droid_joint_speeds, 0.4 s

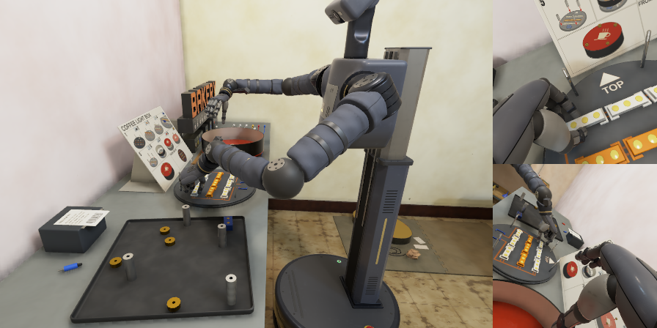R joints 52 73 -50 83 139 -67 -76, 524 -345 208, 15 41 -90, 30 85 44, 96, tips 15 -12 123, 21 106 124, 4 106 125, -13 107 122, -28 104 102. L joints 57 31 -76 93 36 -53 68, 586 36 30, -2 -31 -95, -99 12 -2, 7, tips 15 -30 124, 16 -60 125, 6 -44 67, -10 -41 59, -21 -41 53. Torso joints 651. Base. Camera 404 964 504, -1 -93 -37, -100 1 0

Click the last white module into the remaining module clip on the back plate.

[0.00, 0.01, 0.00, 0.01, 0.00, 0.00, 0.00, 0.00, 0.000, 0.000, 0.000, 0.000, 0.000, 0.000, 0.000, 0.000, 0.000, 0.000, 0.000, 0.000, 0.000, 0.000, 0.000, 0.02, 0.01, 0.01, 0.03, 0.02, -0.03, 0.00, 0.86, 0.000, 0.014, 0.000, -0.003, -0.014, 0.000, 0.000, 0.000, 0.000, 0.000, 0.000, 0.000, 0.000, 0.000, 0.000, 0.000, 0.000, 0.000, 0.000]
